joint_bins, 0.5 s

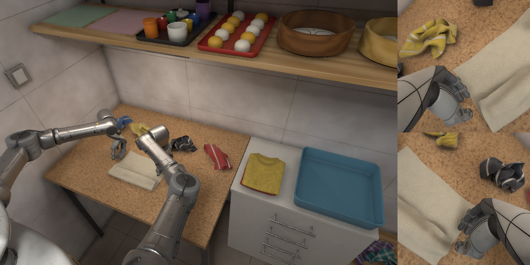R joints 70 6 -66 57 67 -86 58, 649 85 843, -62 -4 -79, 79 4 -62, 23, tips 15 31 134, 26 70 135, 7 70 135, -11 43 71. L joints 58 54 -67 79 79 -79 33, 650 356 844, -62 4 -78, -78 5 62, 22, tips 15 -31 134, 26 -70 135, 7 -70 135, -11 -43 72. Torso joints 748. Base. Camera 83 -433 1806, 64 33 -69, 41 -91 -5

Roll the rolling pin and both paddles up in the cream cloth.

119 161 114 220 77 134 175 56 128 128 128 128 128 128 128 128 128 128 128 128 105 168 140 202 84 170 158 55 128 128 128 128 128 128 128 128 128 128 128 128 128 128 128 128
